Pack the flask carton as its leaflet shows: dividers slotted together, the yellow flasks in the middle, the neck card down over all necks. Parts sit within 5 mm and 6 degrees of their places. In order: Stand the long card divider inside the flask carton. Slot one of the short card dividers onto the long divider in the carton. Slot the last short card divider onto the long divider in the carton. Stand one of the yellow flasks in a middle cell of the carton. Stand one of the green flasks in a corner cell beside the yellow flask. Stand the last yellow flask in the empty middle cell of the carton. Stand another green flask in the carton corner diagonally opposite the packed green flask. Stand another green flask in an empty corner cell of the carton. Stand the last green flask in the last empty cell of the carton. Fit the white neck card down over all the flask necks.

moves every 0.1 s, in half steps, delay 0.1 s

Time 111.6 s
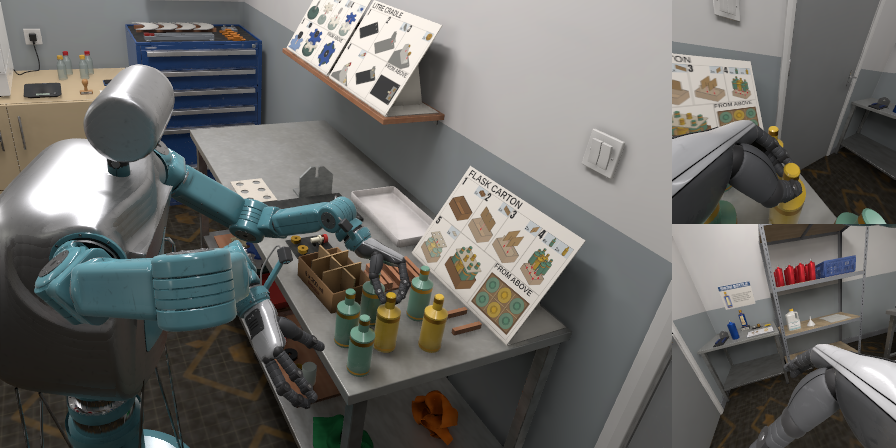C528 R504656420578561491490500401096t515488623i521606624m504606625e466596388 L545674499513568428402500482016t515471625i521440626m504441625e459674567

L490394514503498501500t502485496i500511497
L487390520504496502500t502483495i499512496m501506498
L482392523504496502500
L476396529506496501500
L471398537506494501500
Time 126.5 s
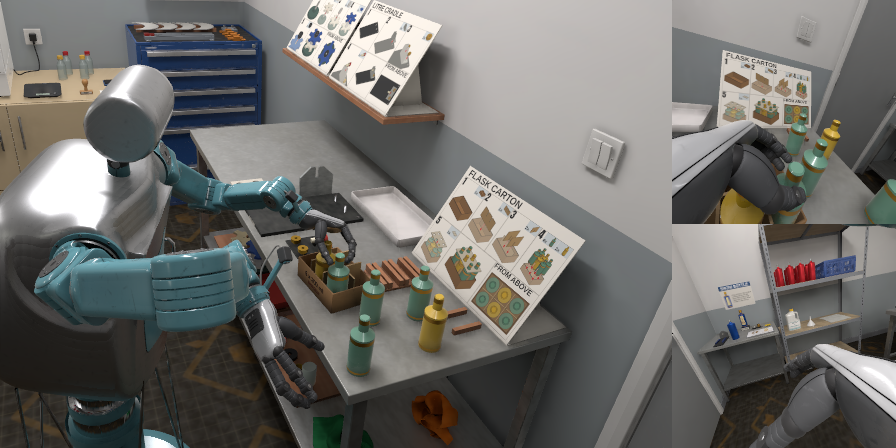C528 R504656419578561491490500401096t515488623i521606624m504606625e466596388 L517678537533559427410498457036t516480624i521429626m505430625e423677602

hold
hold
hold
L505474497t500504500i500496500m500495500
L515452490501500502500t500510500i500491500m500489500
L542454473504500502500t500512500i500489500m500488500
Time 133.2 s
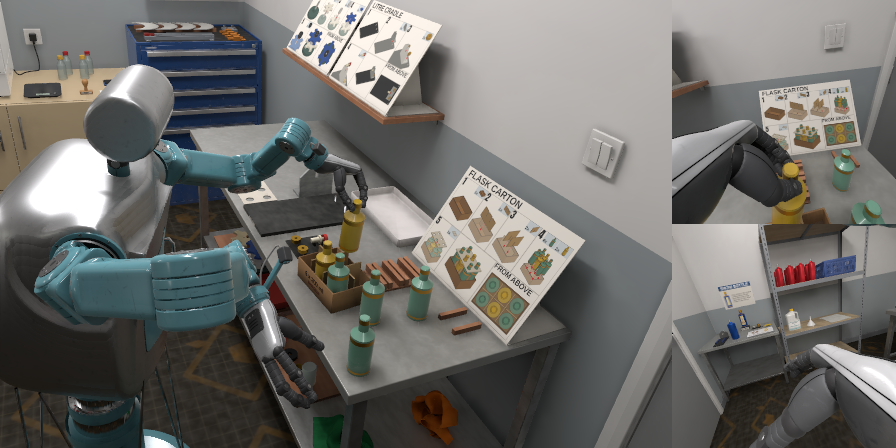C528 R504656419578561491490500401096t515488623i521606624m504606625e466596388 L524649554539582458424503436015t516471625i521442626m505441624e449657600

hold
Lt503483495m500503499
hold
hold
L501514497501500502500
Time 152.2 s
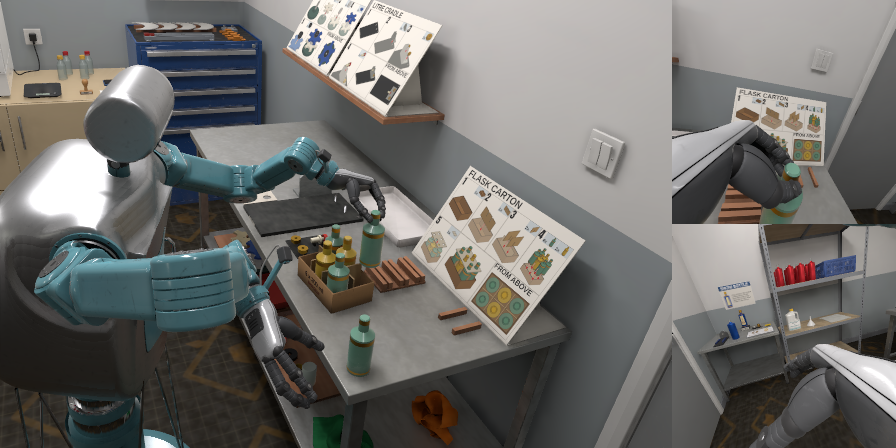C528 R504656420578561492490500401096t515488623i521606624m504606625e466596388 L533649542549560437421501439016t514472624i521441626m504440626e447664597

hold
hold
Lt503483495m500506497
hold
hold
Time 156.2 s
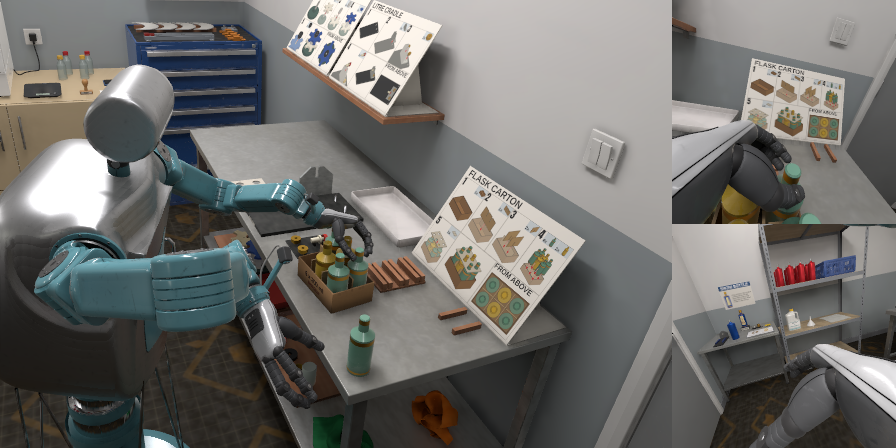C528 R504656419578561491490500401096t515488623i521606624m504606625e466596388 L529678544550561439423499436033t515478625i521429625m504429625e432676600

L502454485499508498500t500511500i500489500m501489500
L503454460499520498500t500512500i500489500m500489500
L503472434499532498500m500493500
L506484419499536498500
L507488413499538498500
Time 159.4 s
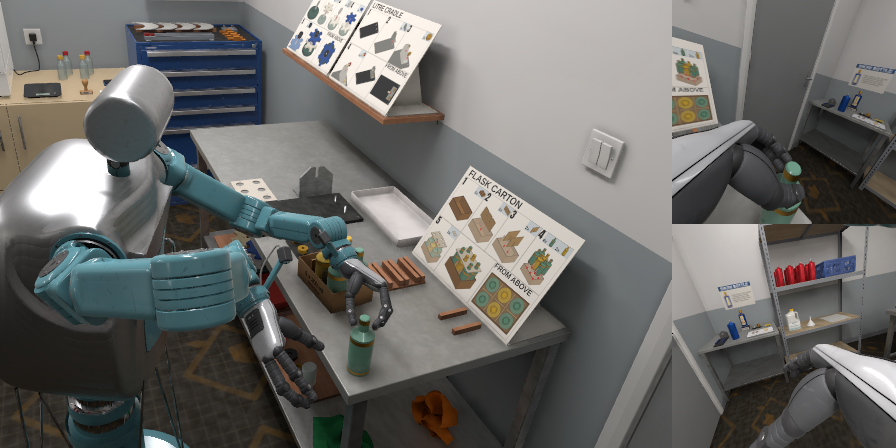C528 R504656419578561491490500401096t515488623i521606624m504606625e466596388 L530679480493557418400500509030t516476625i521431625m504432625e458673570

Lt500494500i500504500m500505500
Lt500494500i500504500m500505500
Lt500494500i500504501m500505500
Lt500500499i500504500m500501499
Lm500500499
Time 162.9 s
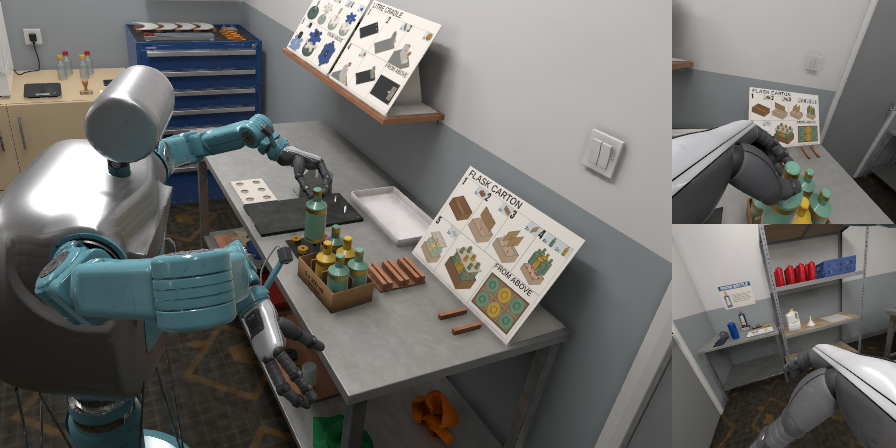C528 R504656420578562492490500401096t515488623i521606624m504606625e466596388 L500649563534561428409501458015t515469625i521439625m504439625e404652621

hold
hold
hold
hold
hold
L502516499
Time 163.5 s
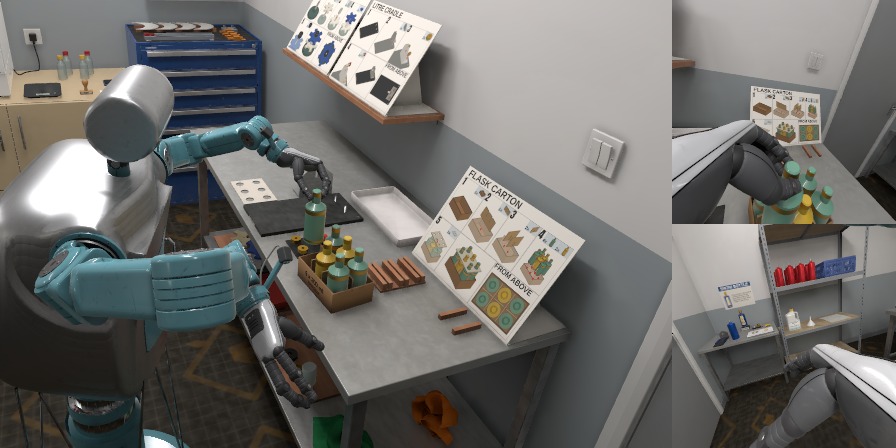C528 R504656419578561491490500401096t515488623i521606624m504606625e466596388 L499649563534561429410501457015t515469625i521439625m504439625e404652621

L502534499499500498500
L500544500
L500544500
L505538497
L510530496
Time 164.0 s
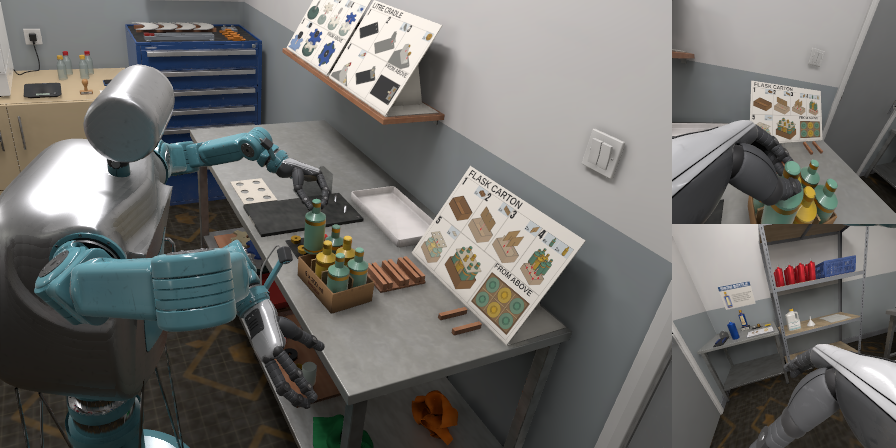C528 R504656420578561491490500401096t515488623i521606624m504606625e466596388 L500657563534561428410501457015t515469625i521439625m504439625e401659618

L510524496
L505526497
L502532499
L498542501
L497554502
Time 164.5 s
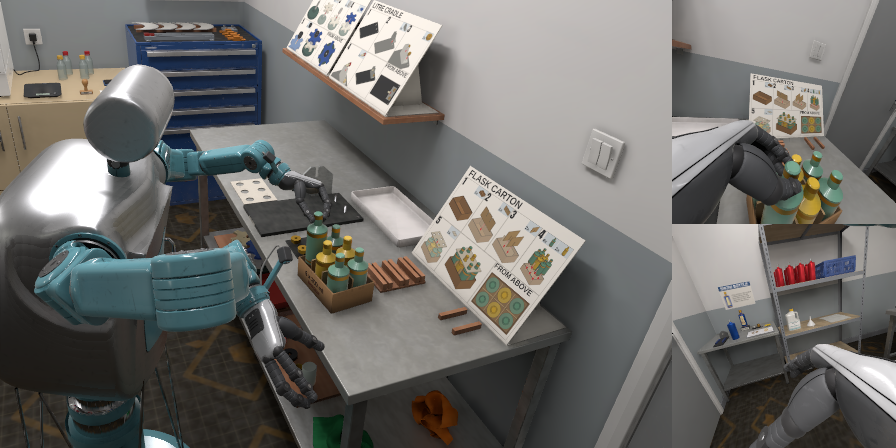C528 R504656419578561491490500401096t515488623i521606624m504606625e466596388 L501665562534561428410501457015t515469625i521439625m504439625e401663616

L496558500
L497546499
L500530500
L500514500
hold
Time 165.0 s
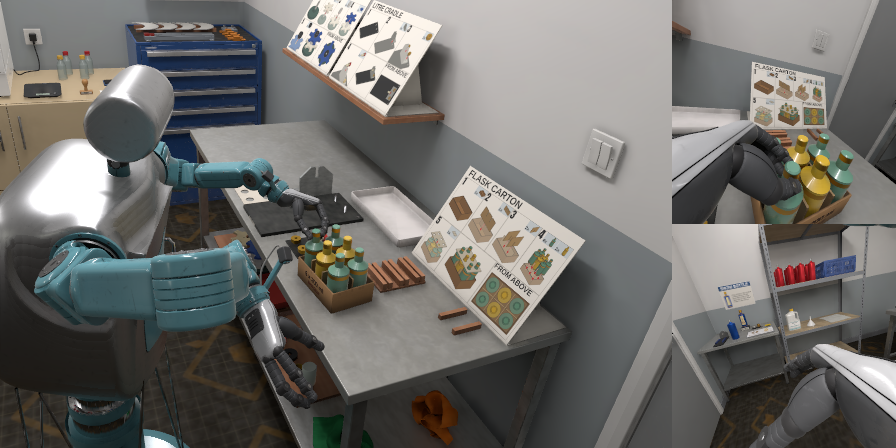C528 R504656420578561491490500401096t515488623i521606624m504606625e466596388 L501677562534561428410501457015t515469625i521439625m504439625e397669613

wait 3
L500504500t500491498i499505499m500504499
Lt499500500i500501500m500501500
Lt500501500i500499500m500499500
Lt500501500i500498500m500498500
Lt500501500i500498500m500497500
Lt500502500i500497500m500497500
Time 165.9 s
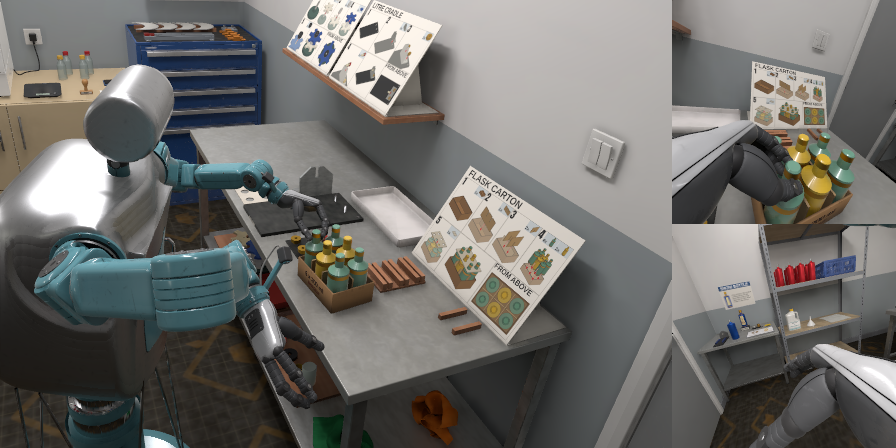C528 R504656419578561491490500401096t515488623i521606624m504606625e466596388 L501678562535561428410501457019t516472625i521437625m504438625e397669613

Lt500508499i500493500m500491500
Lt500506499i500494500
Lm500495500
hold
Lt500499500
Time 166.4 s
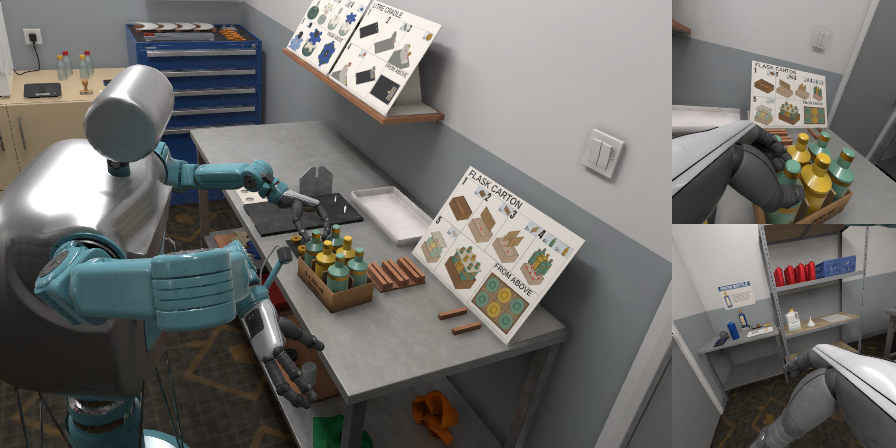C528 R504656419578561491490500401096t515488623i521606624m504606625e466596388 L501678562534561428410501457033t515478624i521430626m504429625e397669613

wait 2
L500476500
L500452500
L500440500
L500446500
L500464500
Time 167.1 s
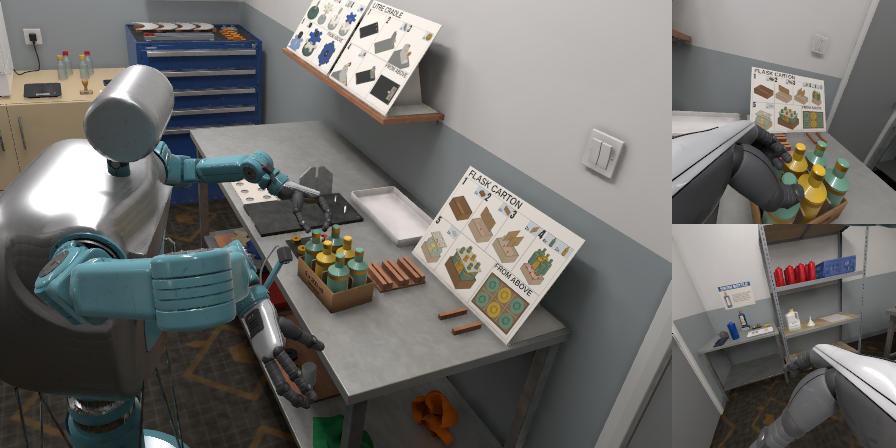C528 R504656419578561491489500401096t515488623i521606624m504606625e466596388 L501670562535561428410501457032t516477624i521430626m504429625e399666615

hold
hold
hold
Lt499501500i499498500m500501500
Lt499509502i498489502m500509494
Lt499521502i496478502m501520479
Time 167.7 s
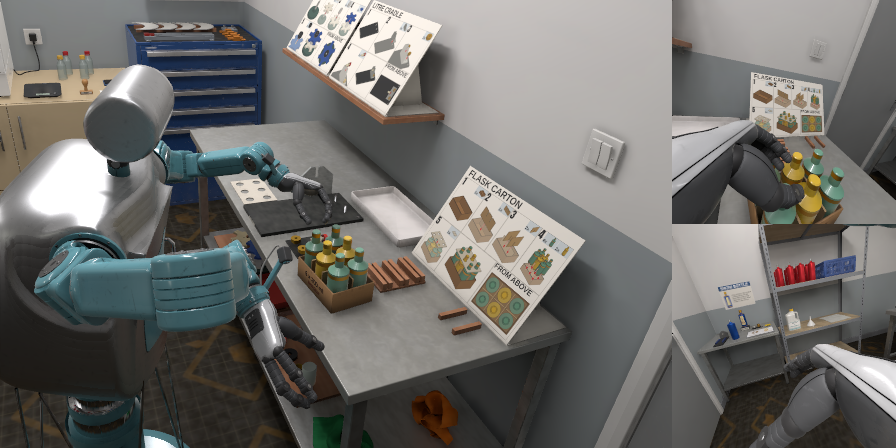C528 R504656419578561491490500401096t515488623i521606624m504606625e466596388 L501666562534561428410501457033t515477624i521428626m504430625e400663616

Lt500529500i495471499m502526461
Lt501526497i496477496m501518461
Lm501507475
Lt500508498i499494498m501501490
Lm500500494
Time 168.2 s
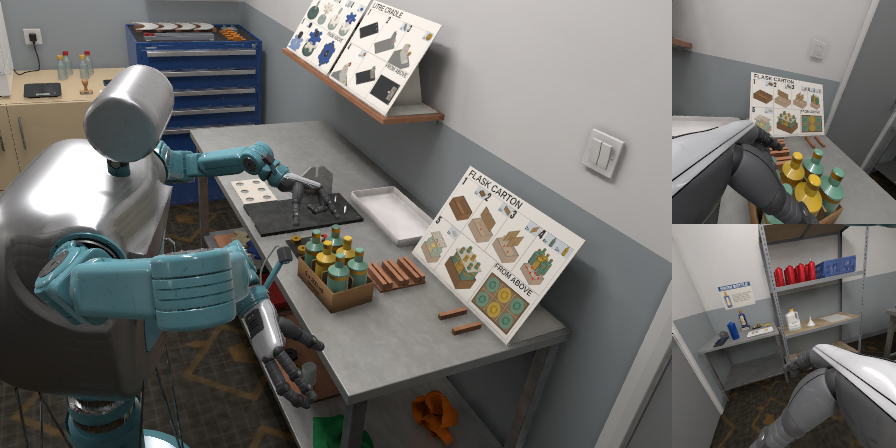C528 R504656419578561491490500401096t515488623i521606624m504606625e466596388 L501666562534561428410501457068t515510624i516397625m506457580e400663616

Lm500500495
hold
L492500517504500502500t500495501i500505501
L478498547513500506500t500489501i500511501
L466498573520500509500t500488501i500512501
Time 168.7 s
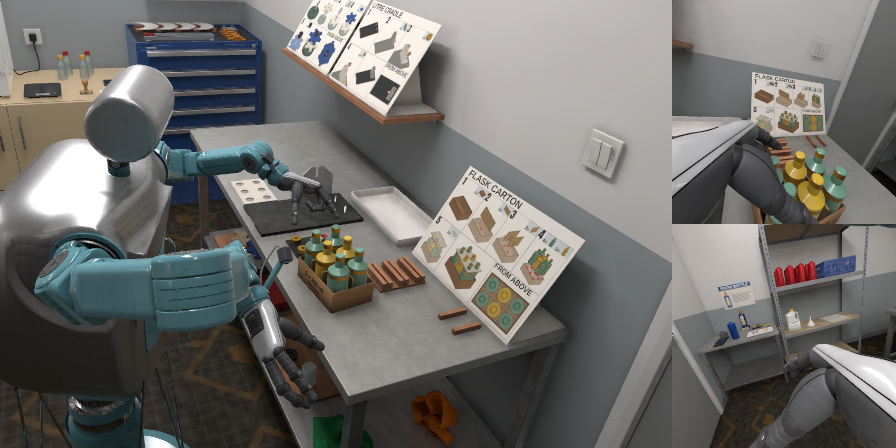C528 R504656419578561491490500401096t515488623i521606624m504606625e466596388 L500666564534563430410501457067t515509624i515398625m506457574e399663616

L458500588522500512500t500489499i500513495
L456502591522500512500t500490494i500513488
L456504591524500511500t500488486i500513483
L457506593524500511500t501488484i501509487
L455508594522500512500t500493489i500503493
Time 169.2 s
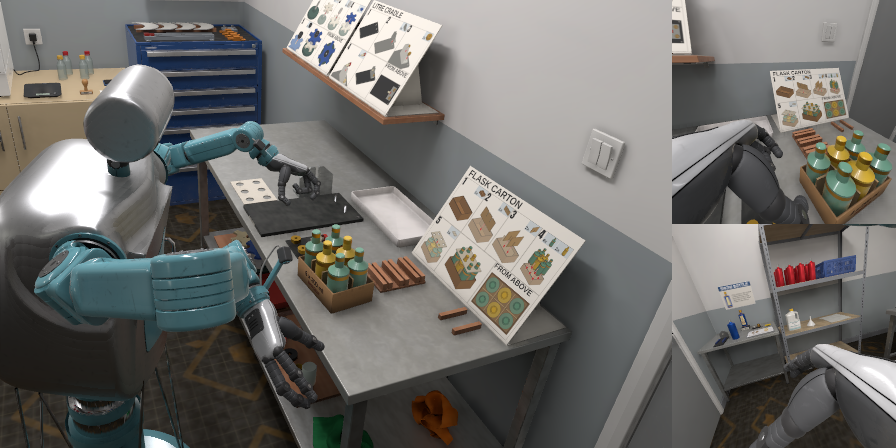C528 R504656419578561492490500401096t515488623i521606624m504606625e466596388 L489667588528578444410501457035t516489616i516421611m506457574e388660616

L455510594521500511500t500495494i500502499
L457514593521502511500t500498498i500501499
L457516593521500511500i500501500
L456518591521500511500t500499499
L456520591521500511500
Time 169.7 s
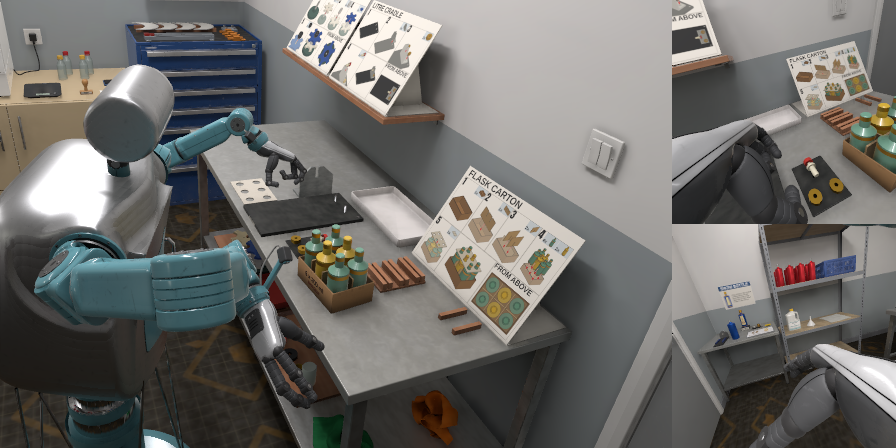C528 R504656419578561492490500401096t515488623i521606624m504606625e466596388 L477670613520589459409501458027t516483607i516424607m506457574e382662614

L458522590521500511500
L458524590520500509500
L458528590518500510500
L459530589518500510500e488492500
L460532587518500510500e489490502
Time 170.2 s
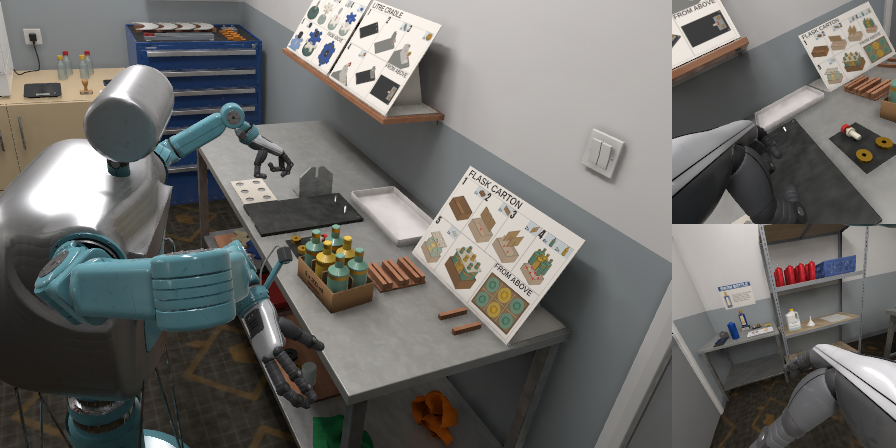C528 R504656419578561492490500401096t515488623i521606624m504606625e466596388 L465677638512596475409500458026t516482606i516424607m506457574e379662613

L460536587517498508500e490494499
L460540587517498508500
L459544585516500507500
L461548584516500507500
L463554580514500508500
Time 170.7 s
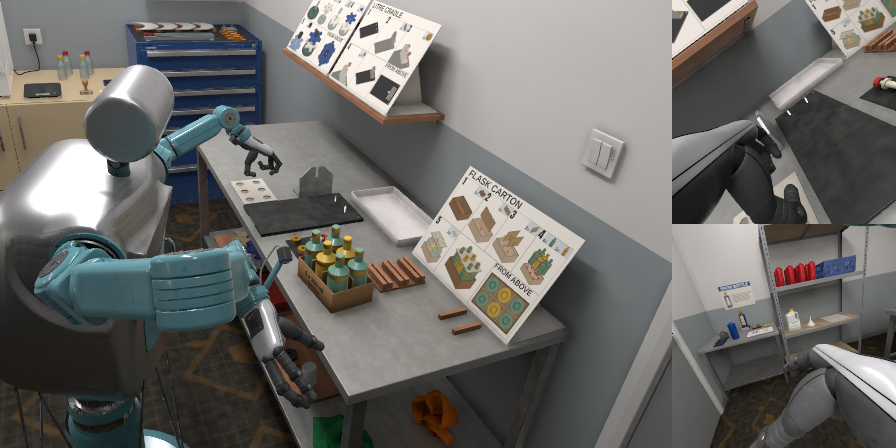C528 R504656419578561492490500401096t515488623i521606624m504606625e466596388 L455688661506599489409500458026t516482606i516424607m506457574e378660613

L464556577513500506500
L466558573512500504500
L469560567510498505500
L477546550508498505500
L489522524
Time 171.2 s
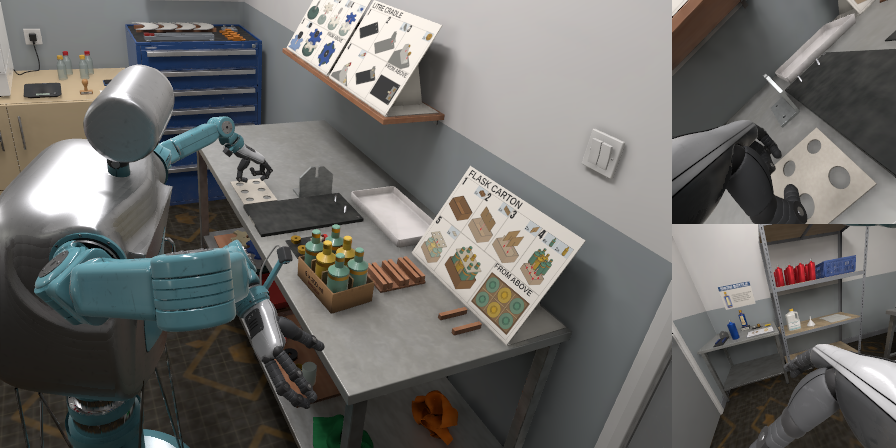C528 R504656420578561492490500401096t515488623i521606624m504606625e466596388 L445703681500600499409500458026t516482606i516424607m506457574e382660615

hold
L502500499
hold
hold
hold
hold
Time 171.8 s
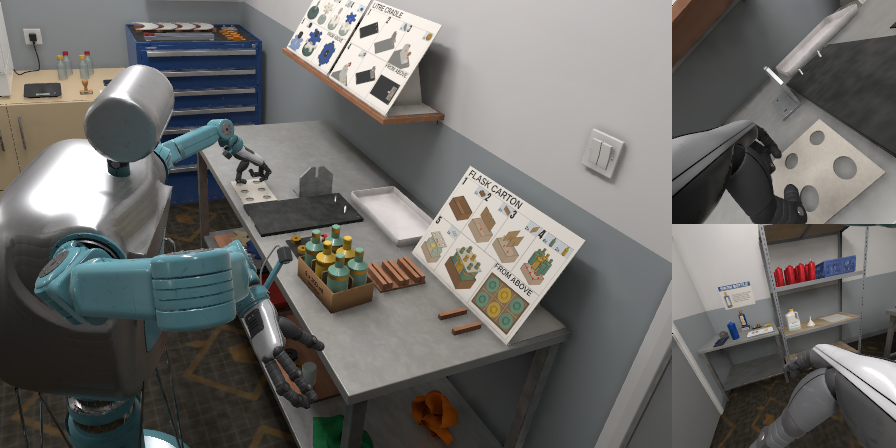C528 R504656420578561491490500401096t515488623i521606624m504606625e466596388 L445704682500600500409500458026t516482606i516424607m506457574e383660615

L503522501
L503544501
L503546501
L502532499
L502516499
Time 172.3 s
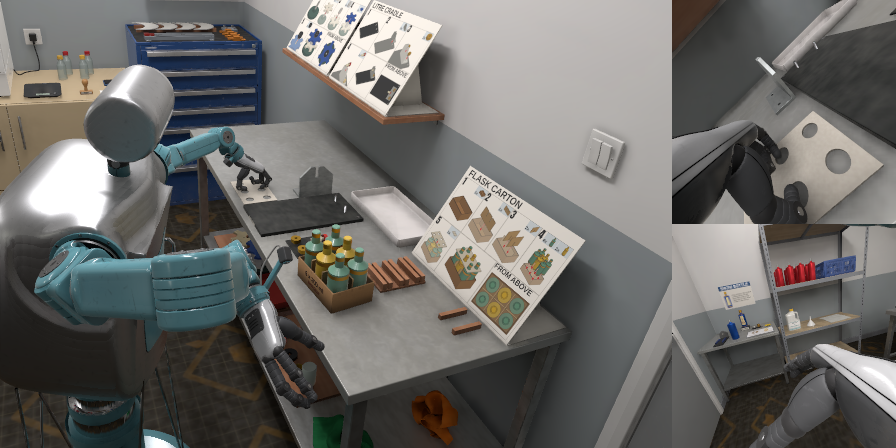C528 R504656420578561491490500401096t515488623i521606624m504606625e466596388 L445711683500600500410500457026t516482606i516424607m506457574e384662615

hold
hold
Lt500498500i500502501
Lt501496500i501504501
Lt501496500
L497504499t501496500i501505500
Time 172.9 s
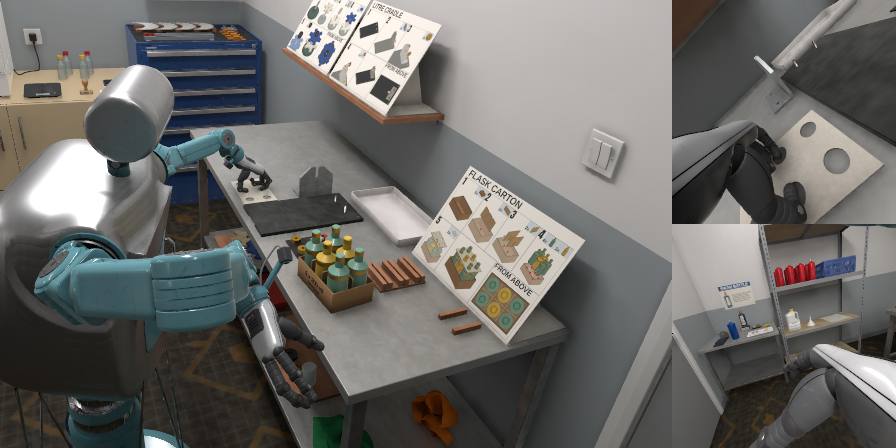C528 R504656419578561491490500401096t515488623i521606624m504606625e466596388 L446712683500600500409500458023t516480606i517427607m506457574e385663615

Li500505500
Li500505500
Lt500498500i500504501
Lt500497500i500504501
L498504501500500500500t500496500i500499500
L497504499t500499500i500501500
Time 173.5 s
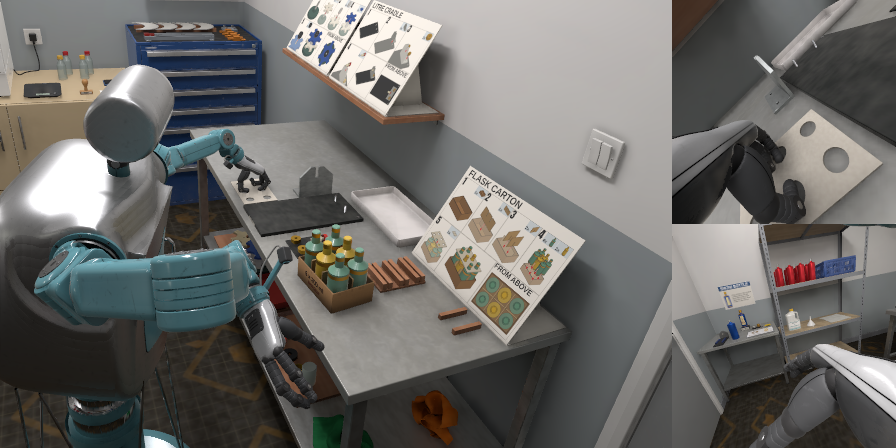C528 R504656419578561491490500401096t515488623i521606624m504606625e466596388 L446712683500600500409500458016t517477606i517433608m506457574e385663615

Lt500497499i500503499m500500498
Lt500498499m500500497
Li501505499m500500497
Lt500497499m500500497
hold
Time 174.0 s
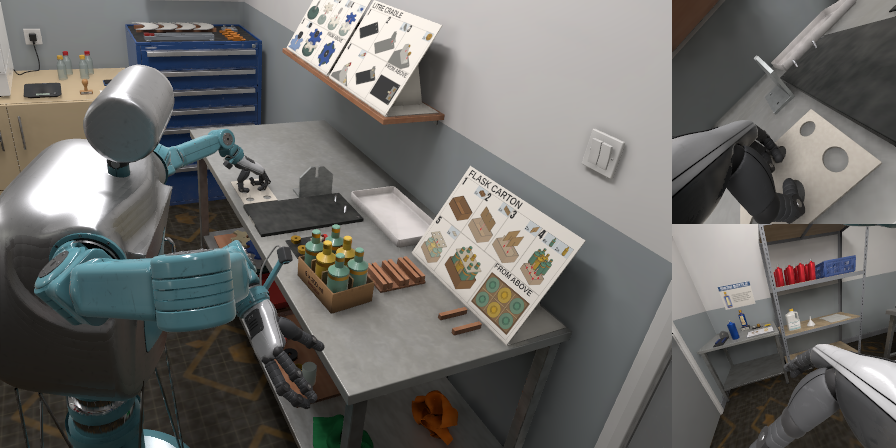C528 R504656419578561491490500401096t515488623i521606624m504606625e466596388 L445712683500600500409500458015t517475607i517433608m506457571e385663614

Lt500496498i501506498m500500497
hold
L500502500t500495498i501508497m500500497
L500492500
L500480500t500494498m500500497
L499470498
L503462493
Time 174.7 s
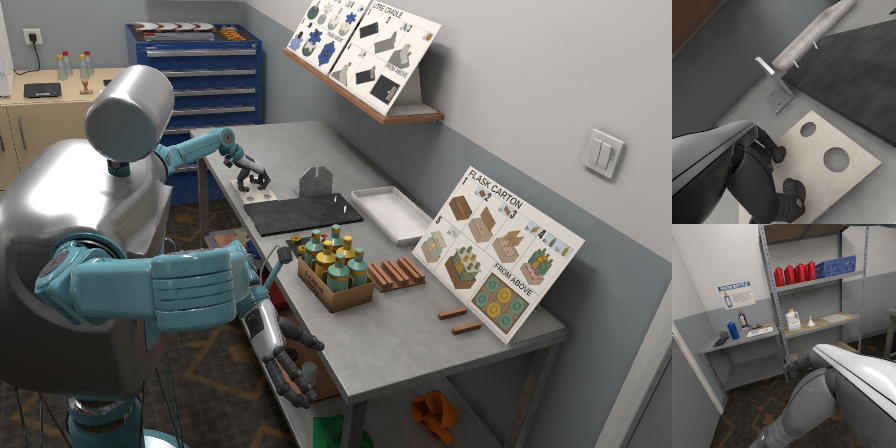C528 R504656420578561491490500401096t515488623i521606624m504606625e466596388 L445711683500600500410500457015t517475607i517433608m506457566e384662615

L512444481m500499498e481482503
L521426466
L529420444
L537422432500498500500
L543432421
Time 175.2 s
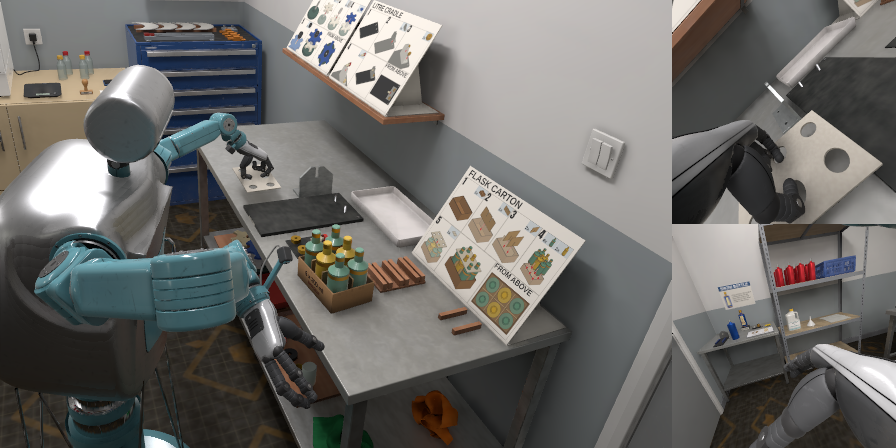C528 R504656419578561491489500401096t515488623i521606624m504606625e466596388 L449695675500600501409500457016t517475607i517433608m506456564e379659615

L547440416497498499500
L548448411497498499500
L550454410
L552460406498498501500
L554464405e517476515
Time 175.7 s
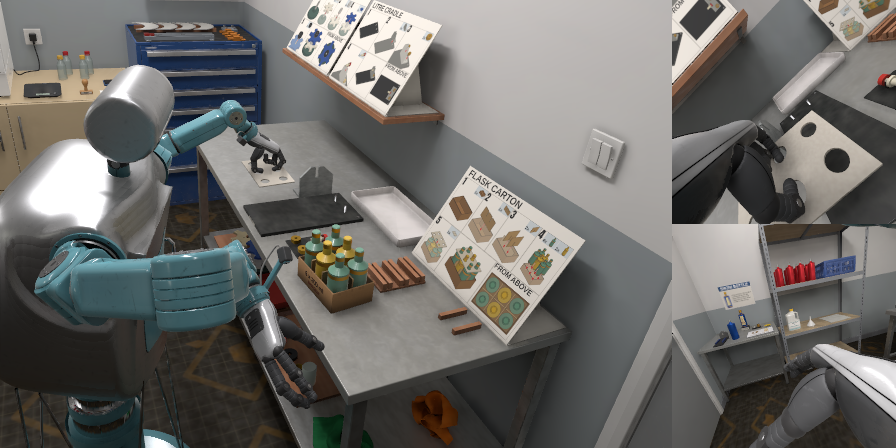C528 R504656419578561491489500401096t515488623i521606624m504606625e466596388 L461679653500600501410500456016t517475607i517433608m506456563e378658615

L553470403e521470518
L553474403499498498500
L554476402
L554480402498498501500
L553482400498498501500
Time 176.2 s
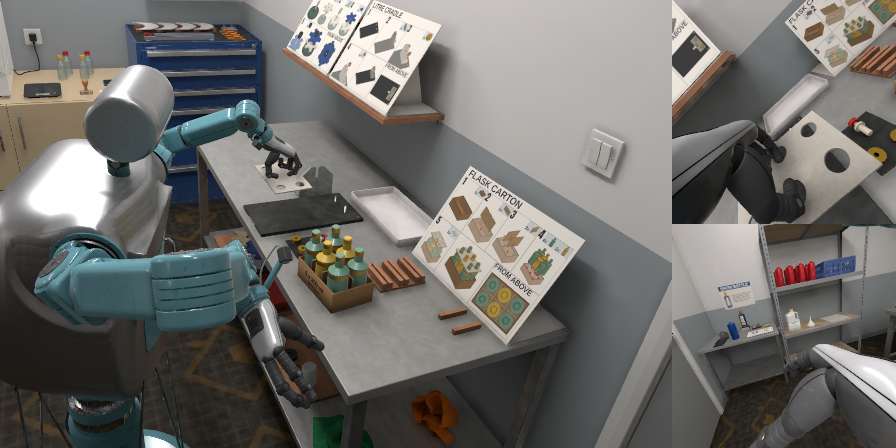C528 R504656420578561491489500401096t515488623i521606624m504606625e466596388 L475671627500600501411501454016t517475607i517433608m506456563e385650620

L553484400
L553486400499498498500
L554488402
L556492401499498498500
L556494401497498499500e600392475
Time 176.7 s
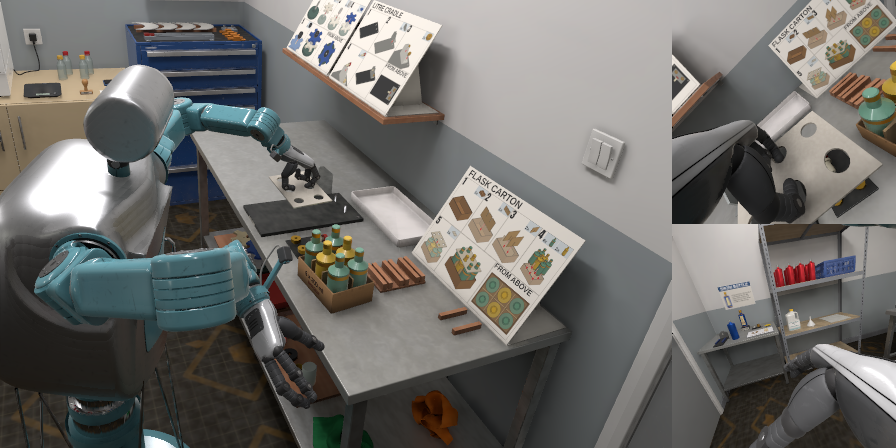C528 R504656420578561491489499401096t515488623i521606624m504606625e466596388 L489667601500600501412500452016t517475607i517433608m506456563e403626624

L555496399497498499500e606412462
L555498399499498498500
L555502399499498498500
L555504399
L552508406497498499500
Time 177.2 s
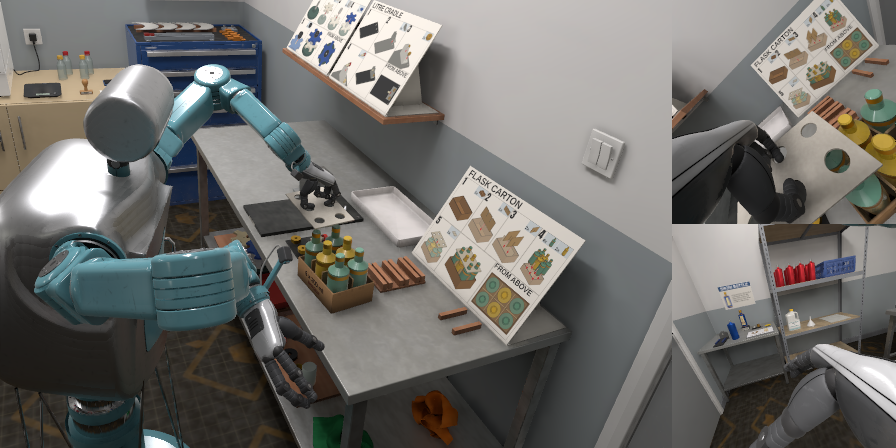C528 R504656420578561491489499401096t515488623i521606624m504606625e466596388 L503667575500600501413500450016t517475607i517433608m506456563e431602613

L543512418499498498500
L526510451
hold
hold
hold
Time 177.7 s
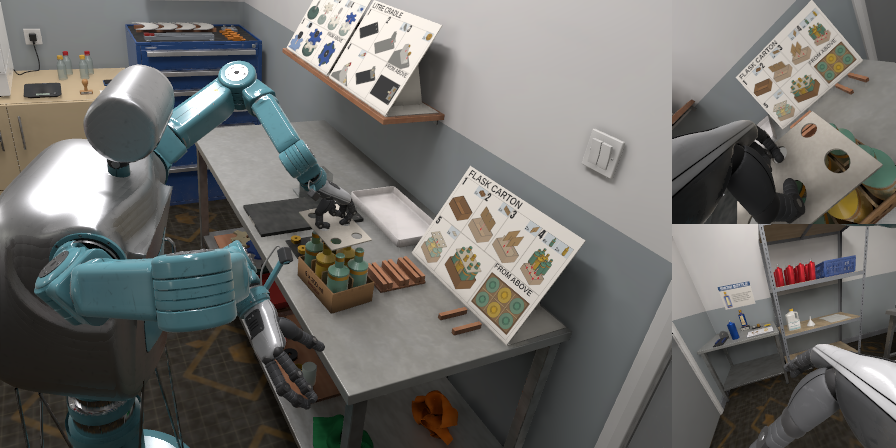C528 R504656419578561491489500401096t515488623i521606624m504606625e466596388 L512669558500600500414500449016t517475607i517433608m506456563e447596599

hold
hold
hold
hold
hold
L499516498
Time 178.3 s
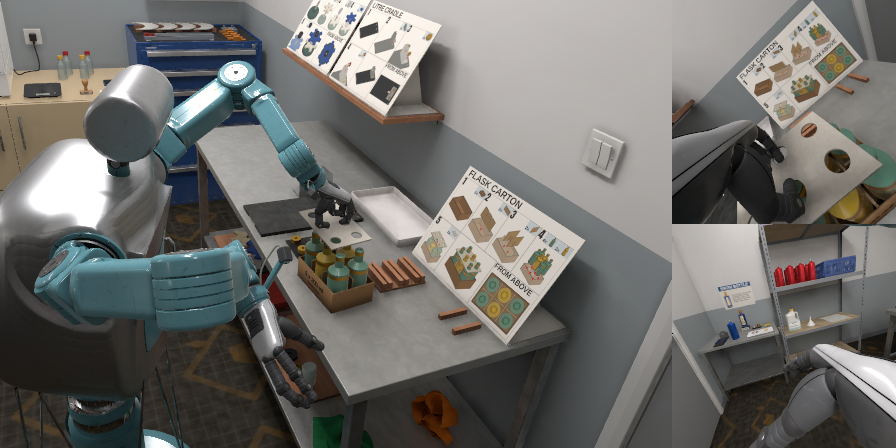C528 R504656419578561491490500401096t515488623i521606624m504606625e466596388 L512669558501600500414500449016t517475607i517433608m506456563e446597600

L496532498
L497534499
L500522500
L500510500
L500504500
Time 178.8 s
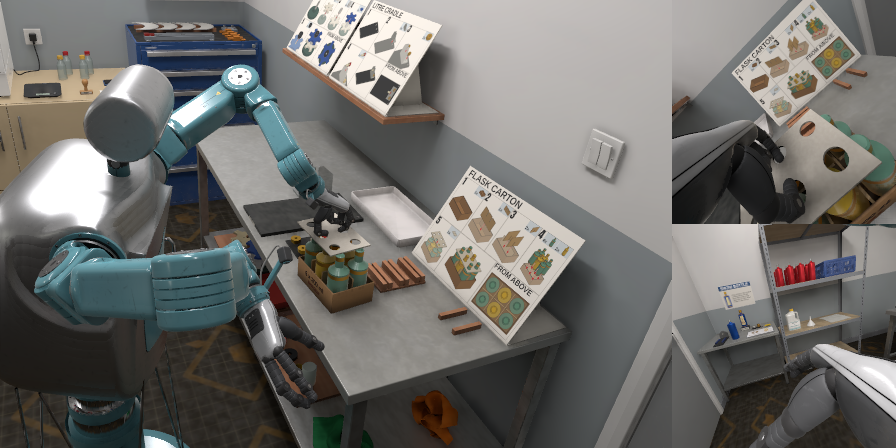C528 R504656420578561491490500401096t515488623i521606624m504606625e466596388 L512675558500600500414500449016t517475607i517433608m506456563e448599599

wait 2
Lt500495498i501506498m500499499
Lt500498499i500502499m500500499
Lt500501500i500499500m500501500
Lt500502500m500501501
Lt500503500i500498500
Lt500503500i500497500
Lt499503500i499496500
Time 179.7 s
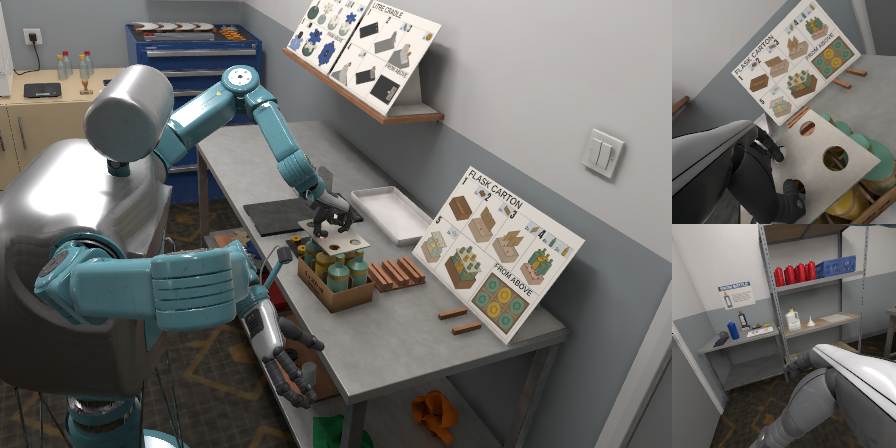C528 R504656419578561491490500401096t515488623i521606624m504606625e466596388 L512675558501600500414500449018t517477607i517432608m506456563e448599599

Lt499503500
L500498500
L502486499t500501500
L502472499498500497500t500499500m500500501e488494507
L502460499493500493500m500500505e479496516
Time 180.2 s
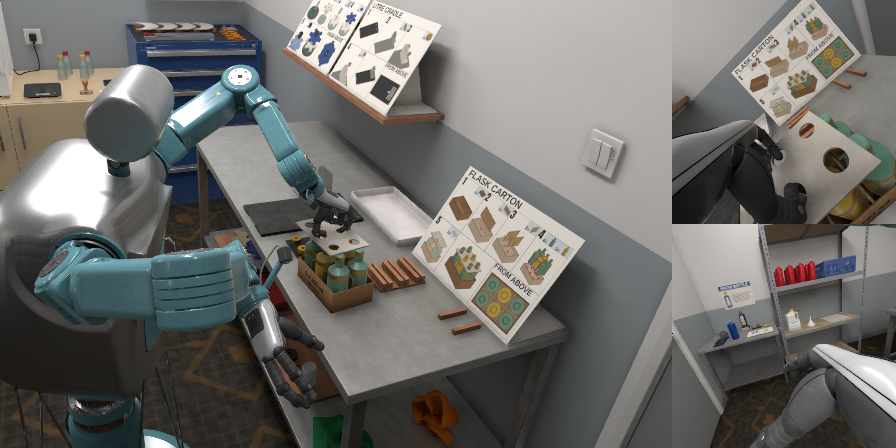C528 R504656420578561491490500401096t515488623i521606624m504606625e466596388 L512674558500600500414500449023t516481607i517428608m506456564e448599599

L502460499490500492500m500500506e477496517
L502474499494500494500m500500506e486500511
Lm500500506e495500503
Lt500499500
Lm500500503
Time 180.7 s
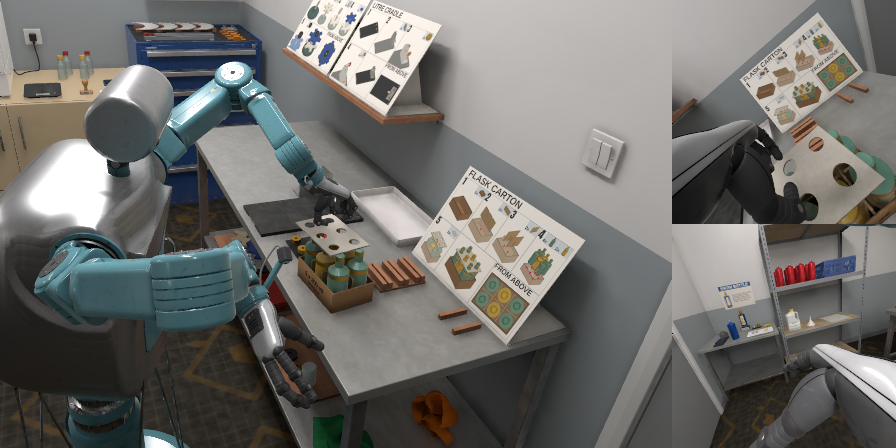C528 R504656419578561491489500401096t515488623i521606624m504606625e466596388 L512667558506600495414502449022t516479607i517428608m506456571e444598602

hold
Lt501504505i499493503m500499505
Lt501518513i500474507m499488524
Lt501536512i502456504m498454540
Lt498549498i504457497m498423530
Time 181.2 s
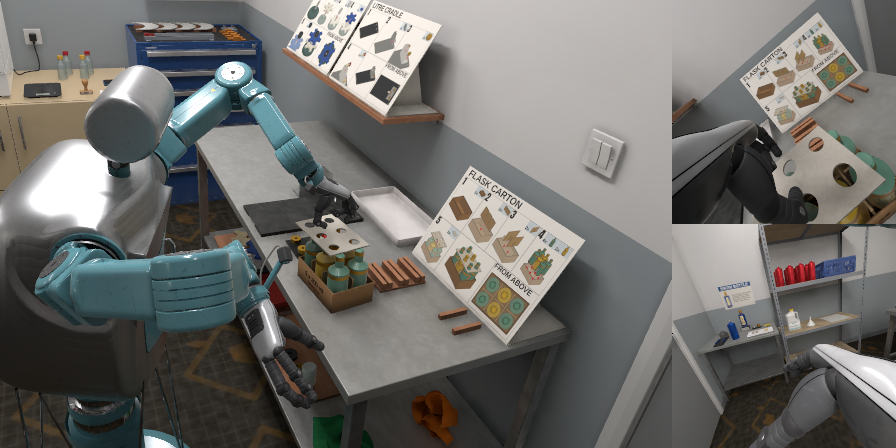C528 R504656419578561491489500401096t515488623i521606624m504606625e466596388 L512667558506600495414502449042t517489616i516411614m505452589e444598602

Lt497540489i505471493m499425509
Lt498524486i504484493
hold
hold
L498516501500496500500t500496503i500501502m500502502
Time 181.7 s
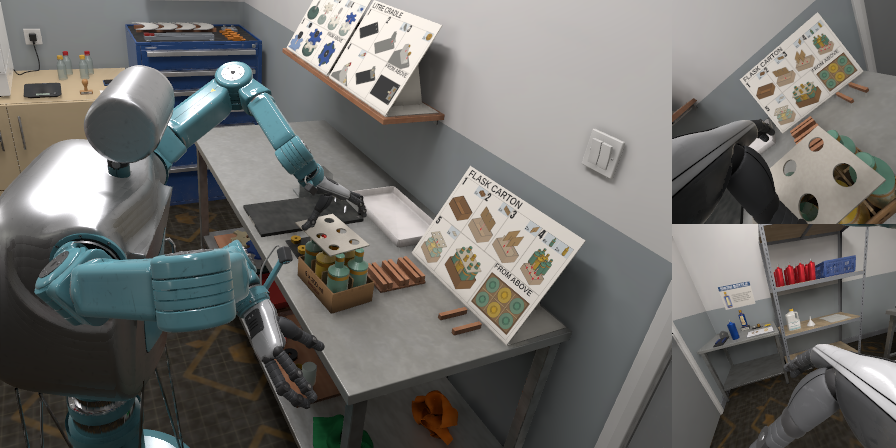C528 R504656419578561491490500401096t515488623i521606624m504606625e466596388 L512667558506600495414502449096t515536607i521371607m504370608e444598602

L497532502500492500500t500495504i500504504m500505504
L496536500t500496504i500505504m500505504
L497526499t500497503i500506505m500504504
L498516501t500498502i500505504m500504504
Lt500497502i500505504m500504504
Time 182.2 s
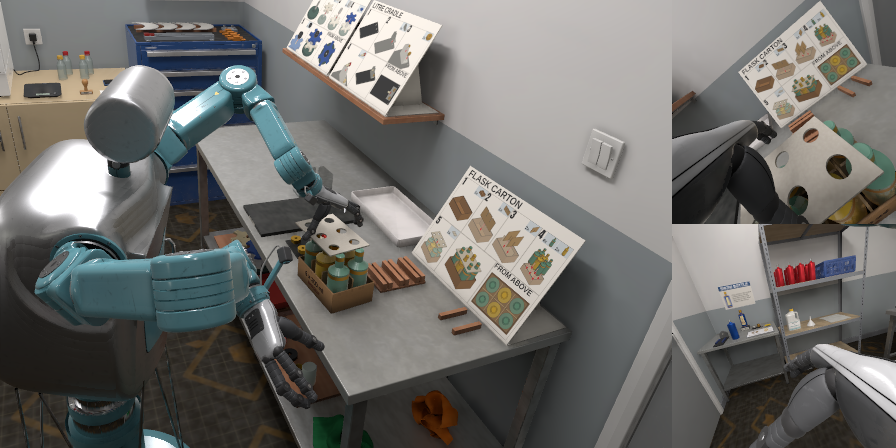C528 R504656419578561491490500401096t515488623i521606624m504606625e466596388 L512674558506600496416502446096t515531612i521376612m504376613e446600601

L500500500t500497502i500505504m500505504
Lt500497502i500505504m500505504
Lt500497502i500505504m500506504
Lt500497502i500506504m500506504
Lt500497502i500507504m500506503
